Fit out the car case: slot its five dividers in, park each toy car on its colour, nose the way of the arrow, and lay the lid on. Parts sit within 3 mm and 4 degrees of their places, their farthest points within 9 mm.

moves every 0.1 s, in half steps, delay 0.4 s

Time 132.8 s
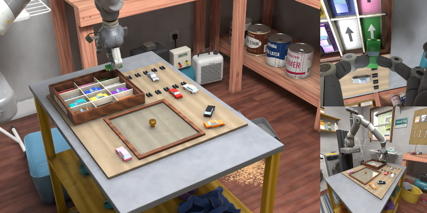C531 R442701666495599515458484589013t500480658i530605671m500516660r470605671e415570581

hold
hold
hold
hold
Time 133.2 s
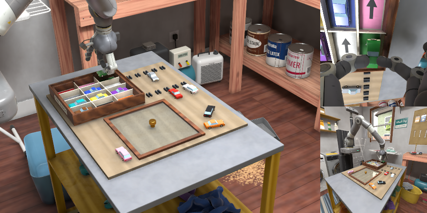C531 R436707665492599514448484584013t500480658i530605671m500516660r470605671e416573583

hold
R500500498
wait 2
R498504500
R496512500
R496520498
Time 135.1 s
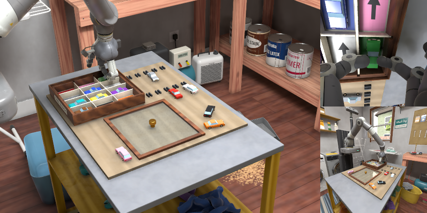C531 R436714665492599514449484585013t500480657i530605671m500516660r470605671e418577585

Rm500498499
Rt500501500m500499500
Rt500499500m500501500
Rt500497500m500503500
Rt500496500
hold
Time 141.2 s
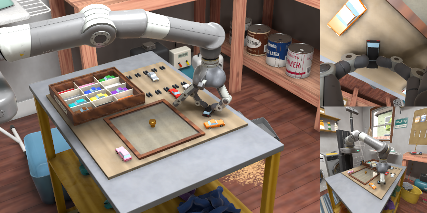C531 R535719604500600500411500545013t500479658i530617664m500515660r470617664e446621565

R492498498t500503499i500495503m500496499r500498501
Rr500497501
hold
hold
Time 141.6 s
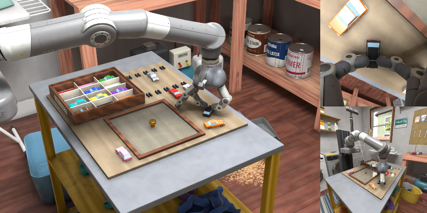C531 R535718604500600500411500545013t500480658i530609669m500515660r470609669e446621565

R492480498
R492458498500502498500
R488436496500508498500
R476428498502518500500
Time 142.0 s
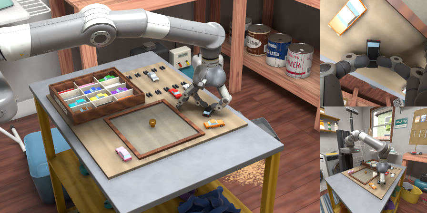C531 R535718604500600500411500545012t500480658i530605671m500515660r470605671e446621565

R460438503502542502500
R442458505502562504500e474438516
R426480507504576504500e465428533
R420492509504586502500e457430545
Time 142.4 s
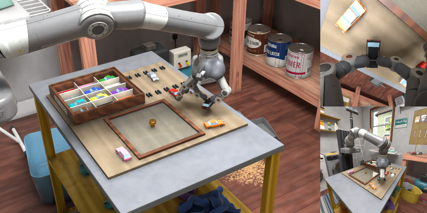C531 R534708604501600500413501549012t500480658i530605671m500515661r470605671e445614564

R416500507504590502500e451438561
R414502507504594502500e443444575
R412500508504598502500e441452571
R412498508504598502500e443458555
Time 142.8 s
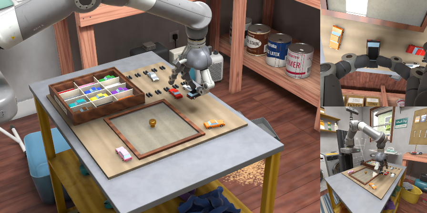C531 R521700606500600503447498585012t500480658i530605671m500515661r470605671e437594564

R412500506506598500500e443462543
R412502506504596500500e443468543
R412500508504594500500e443474545
R414500509502592498500
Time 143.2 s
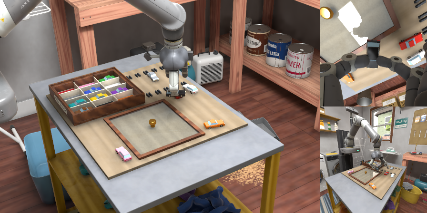C531 R503700608502600505518494598012t500480658i530605671m500515661r470605671e422576577

R414502509502592498500
R416502511502592498500
R418502511500592498500
R418502509500590498500
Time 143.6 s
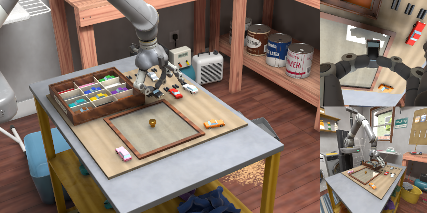C531 R484700610508600506579490561012t500480658i530605671m500515661r470605671e407566585

R420500511500588498500
R422500511498586498500e425522569
R422502511496586498500
R420502511496588498500
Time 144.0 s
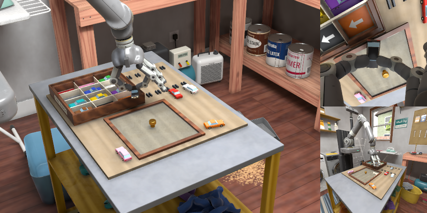C531 R466700612512599500599488495012t500480658i530605671m500515661r470605671e390560595

R432508509498576498500
R452520505498550500500m500495498
R476530504498526500500
R490534500498510500500
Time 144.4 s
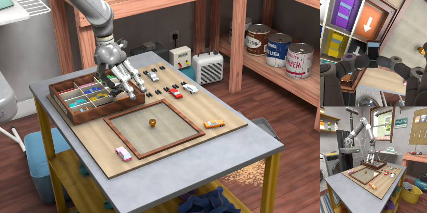C531 R449700614511599491574486434012t500480658i530605671m500515661r470605671e371561606

R496528498
hold
hold
hold
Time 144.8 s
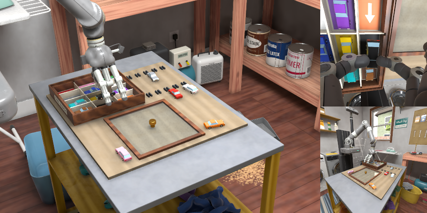C531 R440705615508599487547484413012t500480658i530605671m500515661r470605671e361567614

hold
R498512498
R498522498
R498526498
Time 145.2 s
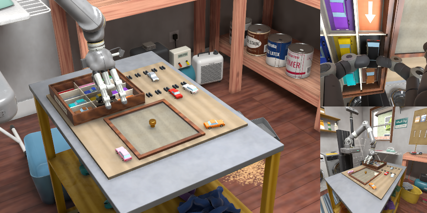C531 R440707615508599486548484414012t500480658i530605671m500515661r470605671e363569616

R496524498
R496518498
R498512498502500500500
hold
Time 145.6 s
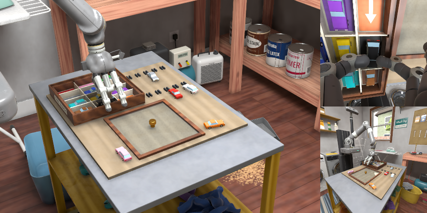C531 R440710615508599486548484414012t500480658i530605671m500515661r470605671e364570617

R498504498
hold
hold
R498502498
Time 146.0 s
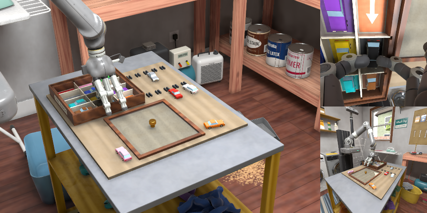C531 R440714615508599487548485413012t500480658i530605671m500515661r470605671e366571618

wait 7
Rm500496498
Rt500501500m500499499
Rt500499500m500501500
Rt500497500m500503500
Rt500496500m500504500
Rt500496500m500504500
Rt500496500m500503500
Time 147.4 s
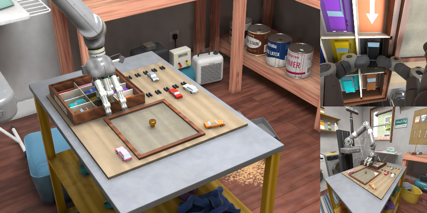C531 R440714615508599487548485413012t500480658i530605671m500515661r470605671e366571618

Rt500496501m500503500
Rt500496501
Rm500502501
Rt500497502
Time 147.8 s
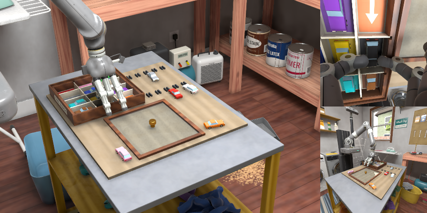C531 R440714615508599487548485414018t500478657i530605671m500519661r470605671e366571618

Rt500497502
hold
R498502500
hold
Rt500498502
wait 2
R498490498t500496502
R498476498
R500468492500496500500t500501500i500506496m500501499r500506496
R504466478500488500500t500503499i500513492r500511493
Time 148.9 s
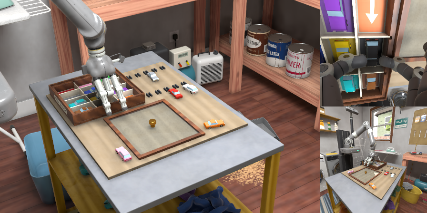C531 R440713615508599487548485413023t500475658i530605671m500521661r470605671e366571618

R513478448500470502500t500504499i500514490r500515490
R521494422502452502500t500503499i500512491r500513491
R526502410502444502500i500506495
R526500410502444502500i500508493r500505496
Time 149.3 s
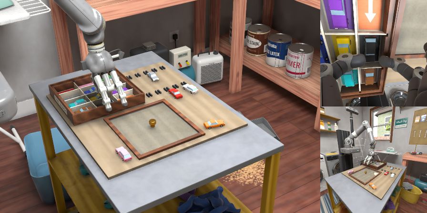C531 R440708614508599487550485415025t500473659i530608669m500521661r470607669e364568615

R524500412502446502500i500505496e569480437
R523500414502448502500i500503497m500499500r500502498e559490449
R523500416500448502500e555498455
R521500418500448502500e553502459
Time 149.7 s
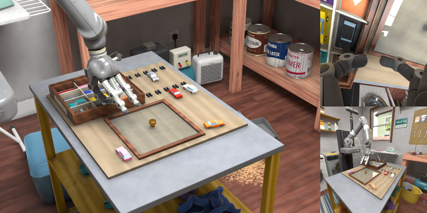C531 R445706597510599492577487438023t500476658i530620661m500522660r470622659e374559603

R523502416500448502500i500501499e551506461
R523502416500448502500e553506455
R523502416500448502500
R523502414500448502500
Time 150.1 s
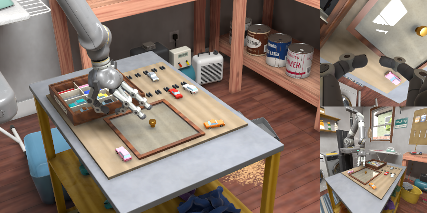C531 R451706579511599497596489474022t500476658i530624658m500521660r470624657e386554587

R526502410500446502500
R524504412498446502500
R517518432498458502500
R511532458500474502500
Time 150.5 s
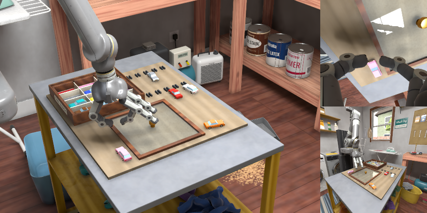C531 R456706562509600502599491513021t500476658i530624657m500521660r470624657e395553574

R504538480500488500500
R500536492
R498520498
R498508500
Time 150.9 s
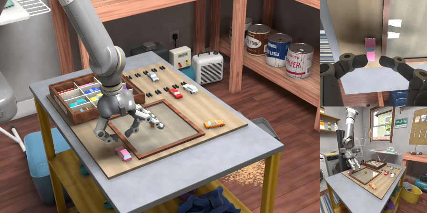C531 R461709546506600504588493546021t500476658i530624657m500521660r470624657e404555560

hold
hold
R498510500
R496520500
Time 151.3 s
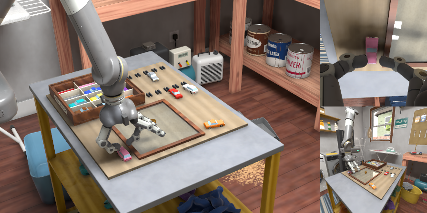C531 R462714544506600504587493549021t500476658i530624657m500521660r470624657e410559557

R496522498500498500500
R498518498
R498510498
hold
hold
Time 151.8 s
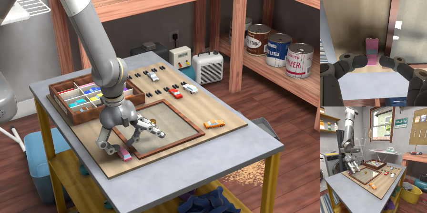C531 R462716544506600504587493549021t500476658i530624657m500521660r470624657e411560556

Rt500504500m500495500
Rt500505500
Rm500495500
Rt500504500m500495500
Rt500499499m500499499
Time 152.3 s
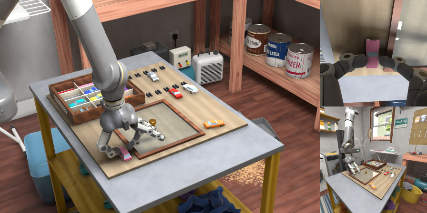C531 R461719544506600504586493550021t500476658i530624657m500521660r470624657e413561555

Rt500501498i500497502m500496497r500497503
Ri500493506m500496497r500493506
Rt500502499i500492506m500495498r500493506
Ri500492506m500496499r500492506
Ri500492506r500492506
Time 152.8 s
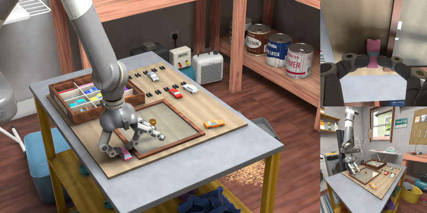C531 R461718544506600504586493550013t500480659i530624657m500517661r470624657e413561555

Rt500503499i500493505r500492506
Ri500493504m500496498r500492505
Ri500494504
hold
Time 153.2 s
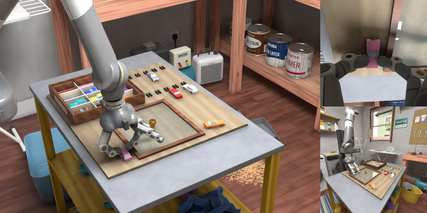C531 R461719544506600504586493550013t500479658i530616663m500516660r470617663e413561555

R498504500i500497502r500498501
hold
hold
R498486498
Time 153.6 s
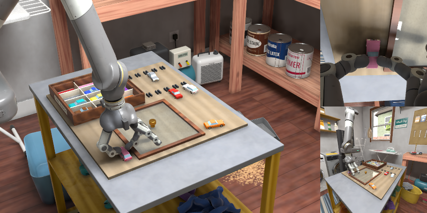C531 R461718544506600504586493550013t500480658i530608669m500516660r470608670e413561555

R496466500
R494442506500498500500
R490430518500492500500
R479436546500480500500e445472537
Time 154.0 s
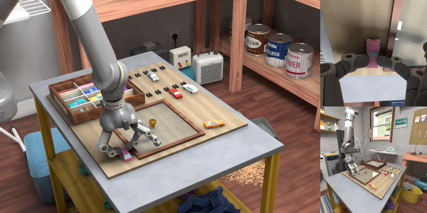C531 R461718544506600504586493550013t500480658i530605671m500516660r470606670e413561555

R467454573500468500500
R458476601500458498500
R450494617502452498500
R448502625502448500500
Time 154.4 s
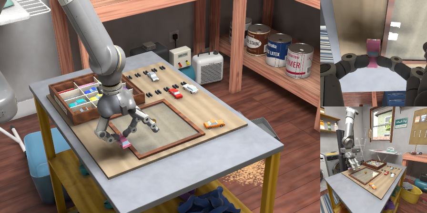C531 R460705547507600504584492554012t500480658i530605671m500515660r470606670e403554558

R448502627502446500500
R448500627504446498500
R448500627504448498500
R446500627504448500500
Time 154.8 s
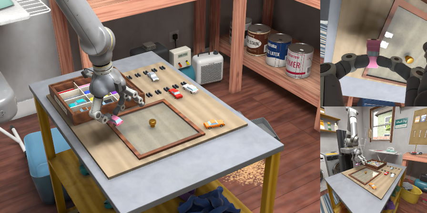C531 R451700570506600507562491578012t500480658i530605671m500515660r470606670e391548563

R448502627504446500500
R448500625506446500500e507518550
R448500627506448502500e509522554
R448500627504448502500
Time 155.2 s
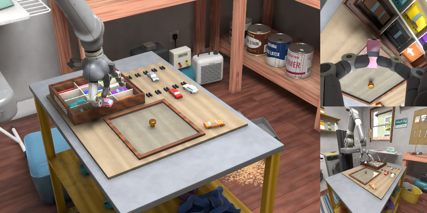C531 R438700602503599510520489597012t500480658i530605671m500515660r470606670e385548571

R450502623504448500500
R454500615504452500500
R458502599504460502500
R471514568504472502500
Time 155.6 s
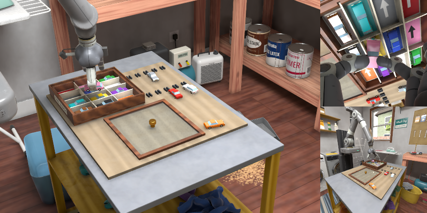C531 R428700627498599513485487598012t500480658i530605671m500515660r470606670e384550579

R485526536504484500500
R494530514
R498530502502498500500
R498518498
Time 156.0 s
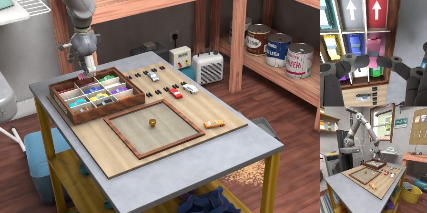C531 R418701651493599513453485587012t500480658i530605671m500516660r470606670e385555588

R498508498
R498500498
hold
hold
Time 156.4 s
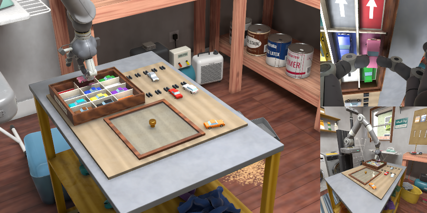C531 R417707654492599513448484584012t500480658i530605671m500516660r470606670e388559593

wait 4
R498510498
R498520498
R498526500
R498526500
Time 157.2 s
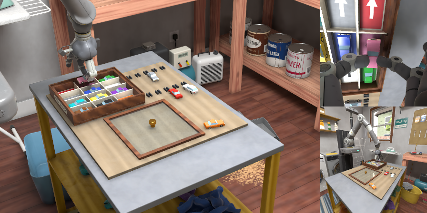C531 R417707654492599514449484584012t500480658i530605671m500516660r470606670e389559593

R498520498
R500512498
R498506498
hold
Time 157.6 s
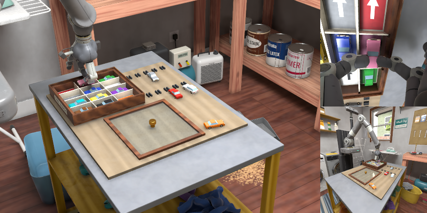C531 R417711654492599514449484584012t500480658i530605671m500516660r470606670e390561595

hold
R498502498
hold
R498504498
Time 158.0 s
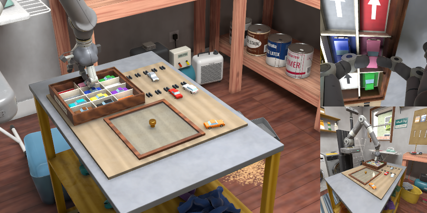C531 R417714654492599514449484584012t500480658i530605671m500516660r470606670e392563596

hold
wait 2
Rt500501500m500499500
Rt500499500m500501500
Rt500497500m500502500
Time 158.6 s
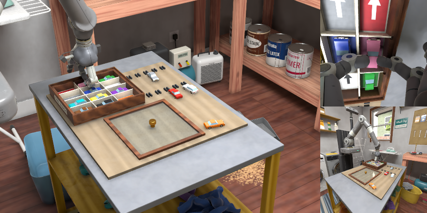C531 R417714654492599513449484584012t500480658i530605671m500516660r470606670e392563596

Rt500496500m500503500
Rm500503500
hold
Rt500497501m500502500
hold
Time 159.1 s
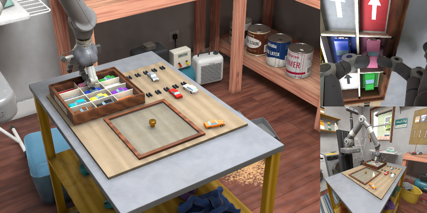C531 R417714654492599513448484584014t500480657i530605671m500517660r470606670e392563596

Rt500496502
hold
Rm500501500
hold
R498500498t500495502m500502500
R498490498m500501500
R500476498500502500500
R506466500500506500500t500501500i500506496m500501500r500506496
R514464504500512500500t500503500i500513492r500512492
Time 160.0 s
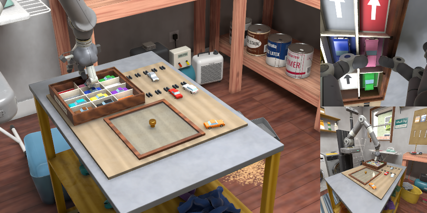C531 R417714654492599513448484584020t500477657i530605671m500520660r470606670e392563596

R540478513498530500500i500514491r500515490
R568494521496552498500t500502500i500512491r500511492e501526538
R595502532496572498500i500507494r500507494e505542556
R613502538496586500500i500505495r500503497e511556566
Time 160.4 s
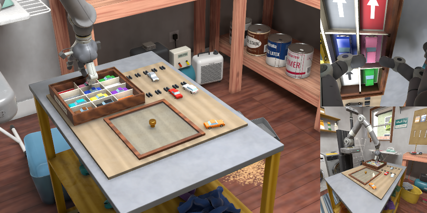C531 R418709654492599514450484585025t500473658i530606670m500521660r470607670e390560594

R623500538496594500500r500503497
R625502538496594500500i500502498r500503497
R623502540496592500500r500503497
R619502538496590500500r500503497
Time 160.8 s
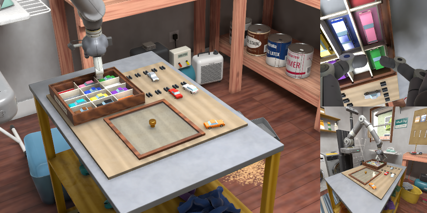C531 R432706659498599513485487598023t500476658i530621660m500522660r470620661e388563599

R609500534498582500500r500503497
R596504530500572500500r500503497
R568518519500552500500
R538534511500530500500r500505496
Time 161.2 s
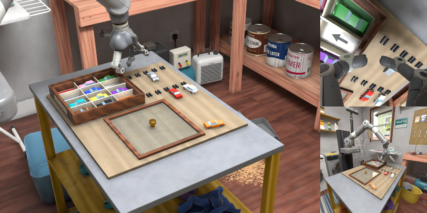C531 R460706668504600508553491584023t500476658i530624657m500522660r470618663e391577613

R514538504502514498500r500506495
R502534498
R498522496r500505496
Rr500505496
